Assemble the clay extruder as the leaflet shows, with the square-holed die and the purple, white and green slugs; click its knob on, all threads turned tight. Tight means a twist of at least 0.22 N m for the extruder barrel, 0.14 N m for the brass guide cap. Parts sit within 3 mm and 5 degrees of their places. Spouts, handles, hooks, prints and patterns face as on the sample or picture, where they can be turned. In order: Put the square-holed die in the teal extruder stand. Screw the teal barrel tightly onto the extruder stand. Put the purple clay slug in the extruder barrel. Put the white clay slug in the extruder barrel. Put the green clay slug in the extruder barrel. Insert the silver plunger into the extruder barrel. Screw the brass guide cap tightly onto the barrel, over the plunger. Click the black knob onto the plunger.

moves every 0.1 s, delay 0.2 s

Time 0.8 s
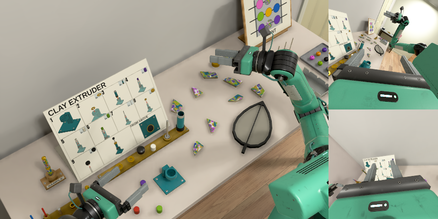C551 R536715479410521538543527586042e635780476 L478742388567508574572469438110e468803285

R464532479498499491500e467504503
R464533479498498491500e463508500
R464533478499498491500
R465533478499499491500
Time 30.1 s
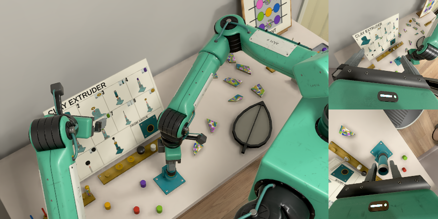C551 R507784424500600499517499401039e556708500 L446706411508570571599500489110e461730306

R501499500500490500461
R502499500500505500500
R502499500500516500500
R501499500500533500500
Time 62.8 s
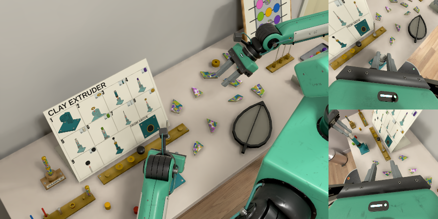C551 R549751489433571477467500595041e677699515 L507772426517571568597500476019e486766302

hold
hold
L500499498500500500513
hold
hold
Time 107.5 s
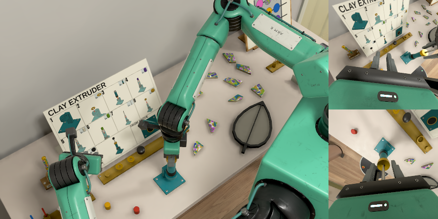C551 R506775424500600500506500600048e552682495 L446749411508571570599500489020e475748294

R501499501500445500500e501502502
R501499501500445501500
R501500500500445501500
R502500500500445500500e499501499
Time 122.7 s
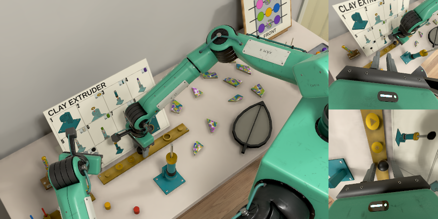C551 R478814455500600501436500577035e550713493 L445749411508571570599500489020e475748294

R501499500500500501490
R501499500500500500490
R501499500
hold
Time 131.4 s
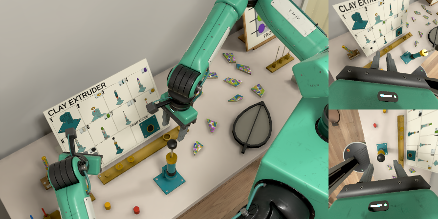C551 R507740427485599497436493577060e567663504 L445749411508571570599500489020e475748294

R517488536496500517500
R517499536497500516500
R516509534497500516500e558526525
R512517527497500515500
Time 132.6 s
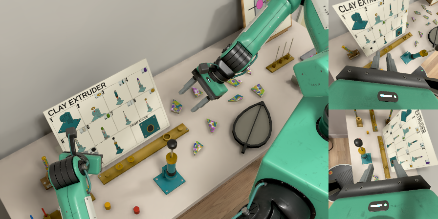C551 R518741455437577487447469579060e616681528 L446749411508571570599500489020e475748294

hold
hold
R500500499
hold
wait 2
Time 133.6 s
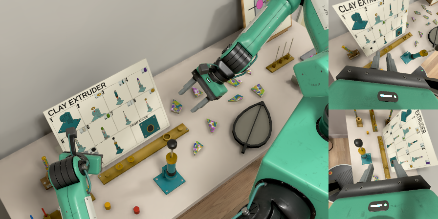C551 R518741454437576487447469579060e615682528 L446749411508571570599500489020e475748294

hold
hold
hold
hold
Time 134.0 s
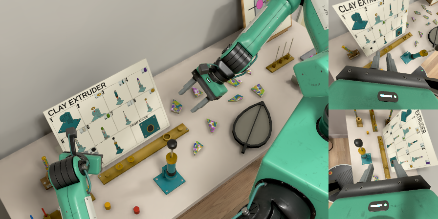C551 R518741454437576487447469579060e615682528 L446749411508571570599500489020e475748294

done
